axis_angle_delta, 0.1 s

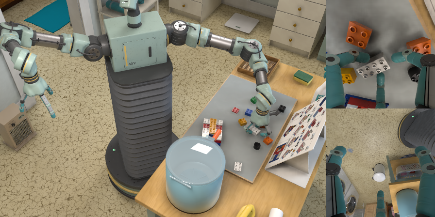R 321 -477 340, 0 0 -100, 0 100 0, 142, tips 0 -82 147, 71 41 147, -71 41 147. L 487 491 23, 0 0 -100, 88 48 0, 48, tips 0 32 133, 28 -16 132, -27 -16 133. Base. Camera 1474 -262 1426, -66 18 -73, 28 96 -1

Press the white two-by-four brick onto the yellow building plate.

right position: 0.0 0.0 0.0
left position: 0.0 0.0 0.0; gripper: 4.0; thumb: 0.0 -0.3 0.0; index: -0.4 0.2 0.0; middle: 0.4 0.3 0.0
base: 0.0 0.0 0.0
